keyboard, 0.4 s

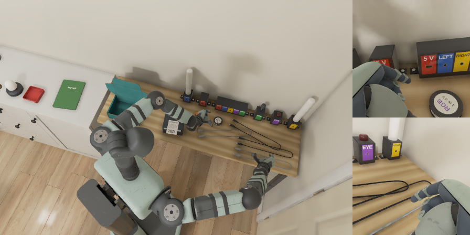R 481 1424 512, -11 81 57, 97 -2 22, 50, tips 13 -3 104, 13 81 105, 5 37 62, -8 34 56. L 207 1433 758, 67 74 4, 7 -1 -100, 54, tips 13 6 105, 13 -85 105, 5 -36 62, -8 -34 56. Base. Camera 1495, 0 88 47, 100 0 0

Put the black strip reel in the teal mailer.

L> d9 f6 w3
